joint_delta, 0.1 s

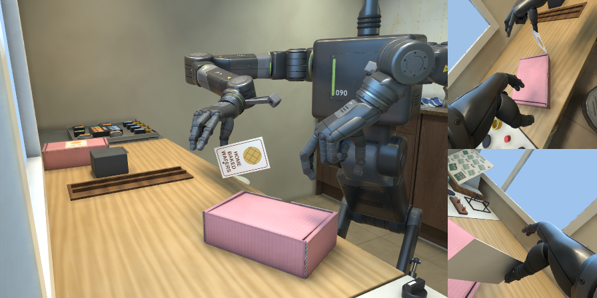R joints 92 48 -102 117 15 -57 88, 561 -138 1022, 50 8 -86, 85 16 51, 96, tips 20 -13 122, 24 106 124, 6 106 125, -10 40 66, -21 39 60. L joints 83 44 -74 95 92 -67 -4, 499 123 1014, -12 -1 -99, -57 82 6, 70, tips 15 -7 124, 23 -92 125, 7 -92 125, -10 -40 66, -21 -39 60. Torso joints 316. Base. Camera 1127 376 1223, -74 -62 -24, -64 77 -3

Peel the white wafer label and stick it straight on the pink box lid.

R524466496499517439517500t500500500i500499500m500500500r500500500l500500500 L491514512526486538601477t500486500i500512500m500512500r500500500l500500500 T499 B500500500
